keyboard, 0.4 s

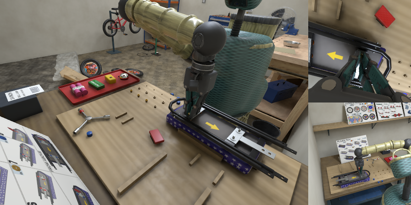R 148 324 444, 0 100 0, -71 0 70, 9. Camera 415, 3 56 83, 100 -5 0

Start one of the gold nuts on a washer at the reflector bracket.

> d2 s3 e16 x3
